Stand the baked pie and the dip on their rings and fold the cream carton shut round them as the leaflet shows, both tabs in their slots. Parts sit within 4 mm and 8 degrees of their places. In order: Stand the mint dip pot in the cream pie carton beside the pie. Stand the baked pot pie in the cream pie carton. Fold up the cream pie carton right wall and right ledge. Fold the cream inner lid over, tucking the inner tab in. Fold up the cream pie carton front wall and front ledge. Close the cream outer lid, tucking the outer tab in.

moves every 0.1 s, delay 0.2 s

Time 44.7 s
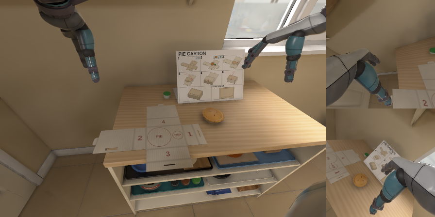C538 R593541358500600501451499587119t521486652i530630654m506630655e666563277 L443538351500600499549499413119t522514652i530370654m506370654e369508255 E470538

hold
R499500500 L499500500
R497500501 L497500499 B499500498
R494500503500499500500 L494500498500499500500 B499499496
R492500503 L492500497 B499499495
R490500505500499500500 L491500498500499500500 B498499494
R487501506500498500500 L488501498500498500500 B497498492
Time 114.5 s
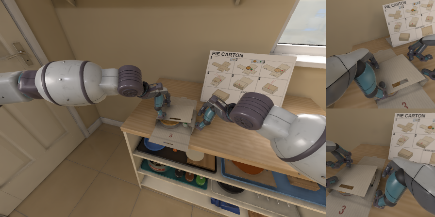C538 R543599357454587518535499594032t524522636i524594638m508555593e640576241 L505597368533594491469502405032t524478636i524406637m508445593e365544326 E525538

L500501500
Lt500499500
L500501500
hold
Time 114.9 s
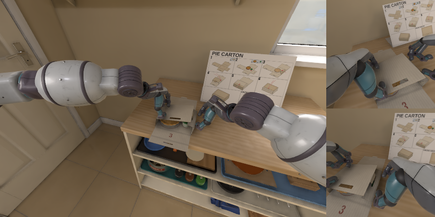C538 R543599357454587518534499594032t524522636i524594638m508555593e640576241 L505597367533594491469502405032t524478635i524406637m508445593e365544326 E525538

R499500501
Lt500500501
R500500500
Lt500501501
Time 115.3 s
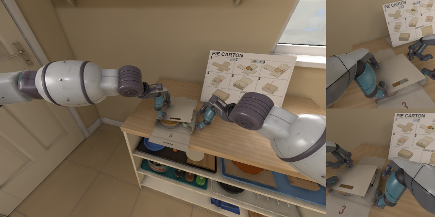C538 R542599357454587518534499594032t524522636i524594638m508555593e639576241 L505597367533594491469502405031t524477635i524406637m508445593e365544326 E525538

hold
hold
hold
Lt499501500
L500501500
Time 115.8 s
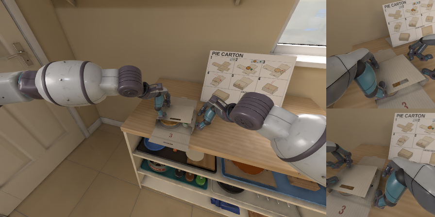C538 R542599357454587518534499594032t524522636i524594638m508555593e640576241 L505597368533594491469502405031t524477636i524406637m508445593e365544326 E525538

hold
hold
L500501500t500500499
hold
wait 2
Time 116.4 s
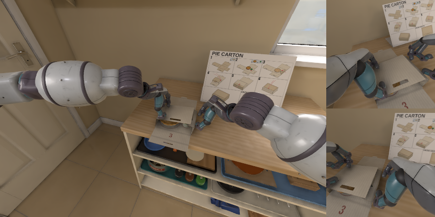C538 R542599357454587518534499594032t524522636i524594638m508555593e640576241 L505598367533594491469502405032t524478635i524406637m508445593e365544326 E525538

hold
L503501499
L508501497
L521499492t500500501
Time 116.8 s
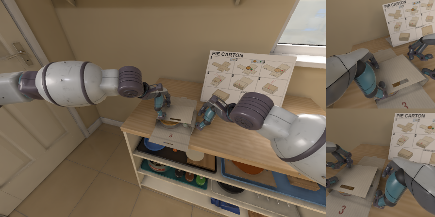C538 R542599357454587518534499594032t524522636i524594638m508555593e640576241 L505598367533594491469502405032t524478635i524406637m508445593e365544326 E525538

Rt500500499 L535498488
L543497486
L544497486e540502527
L537497487
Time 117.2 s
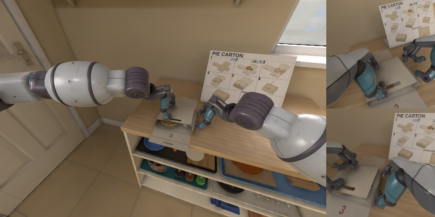C538 R542599357454587518534499594032t524522635i524594638m508555593e640576241 L516597363533594490468502405032t524478636i524406637m508445593e376546334 E525538

Rt500500501 L527498490
R498501500
R497500501
R496499501 L496500501
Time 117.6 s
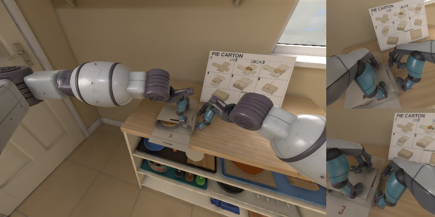C538 R542600357454587518534499594032t524522635i524594638m508555593e639576241 L530597359533594491468502405032t524478636i524406637m508445593e387548341 E525538

R496499501 L496501501
hold
hold
L500500500
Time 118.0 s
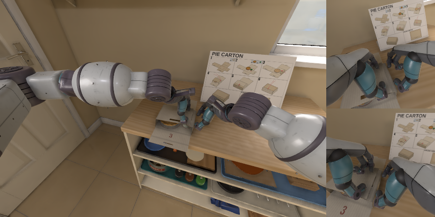C538 R541600357454587518534499594032t523522636i524594638m508555593e639577242 L529597359533594491469502405032t524478636i524406637m508445593e386548340 E525538

hold
hold
Rt501500500 L498500501
R499500501 L497500501
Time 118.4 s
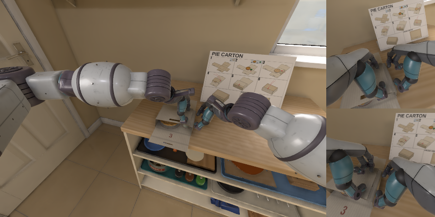C538 R541600357454587518534499594032t523522636i524594638m508555593e639577242 L529597359533594491469502405032t524478636i524406637m508445593e386548340 E525538

L497501501
L499502500
L500504500
Rt501500499 L500505500
